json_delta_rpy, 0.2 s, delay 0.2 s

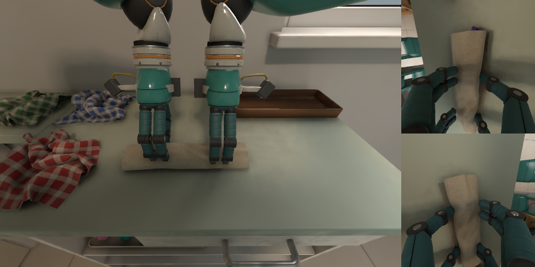R 393 -35 827, -30 1 -95, -95 1 30, 44, tips 0 -34 145, 12 27 147, -12 27 147. L 399 77 826, -33 0 -94, 94 -1 -33, 39, tips 0 30 144, 12 -26 146, -12 -26 146. Base. Head 0 42. Camera 190 0 1050, 74 0 -67, 0 -100 0

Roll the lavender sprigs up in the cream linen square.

{"right": {"grip": 0.41, "thumb": {"thumb_x": 0.0, "thumb_y": 3.1, "thumb_z": 0.3}}, "left": {"grip": 0.02, "thumb": {"thumb_x": 0.0, "thumb_y": 4.4, "thumb_z": 1.7}, "index": {"index_x": 0.0, "index_y": -3.0, "index_z": 1.2}, "middle": {"middle_x": 0.0, "middle_y": -2.5, "middle_z": 1.1}}}
